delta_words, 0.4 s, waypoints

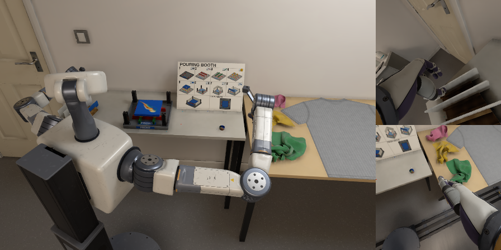R 240 792 898, -54 84 2, 68 42 60, 28, tips 55 104 74, 26 141 101, 4 153 102, -18 145 98, -40 123 85. L -753 924 1365, -9 100 3, 94 10 -32, 33, tips 15 -23 125, 24 -71 126, 6 -71 125, -10 -40 66, -22 -39 60. Base. Camera 1846, 0 65 76, 100 1 0

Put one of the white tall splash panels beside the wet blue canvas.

R right 0i501503496m500499501r500500500 L right 1 down 26 away 2 tipaway 0 close 13t500493500i500507500m500506500l500500500 B500500500
